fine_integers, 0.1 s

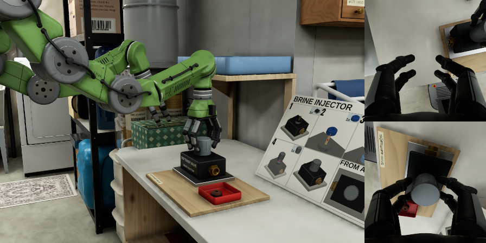R 604 -31 114, 0 0 -100, 96 29 0, 51, tips 18 -34 146, 18 33 146, -18 34 146, -18 -34 146. L 537 158 175, 39 -4 -92, -21 -98 -5, 42, tips 19 29 146, 18 -29 146, -18 -29 146, -18 29 146. Base. Camera 108 -1000 403, 40 90 -19, 91 -40 -1
60393,-3078,11438,-18735,-25206,-32,5109,1813,-3366,14598,1842,3343,14595,-1842,3374,14612,-1842,-3352,14606,53744,15848,17490,-30548,3333,-6235,4172,1878,2850,14642,1842,-2922,14635,-1842,-2859,14632,-1842,2893,14645,0,0,0

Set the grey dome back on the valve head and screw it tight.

60384,-3086,11449,-13947,-28128,-15,5134,1813,-3366,14698,1842,3320,14695,-1842,3401,14610,-1842,-3364,14611,53762,15822,17458,-30544,3335,-6229,4165,1879,2859,14640,1842,-2946,14624,-1842,-2890,14639,-1842,2919,14608,-11,12,2
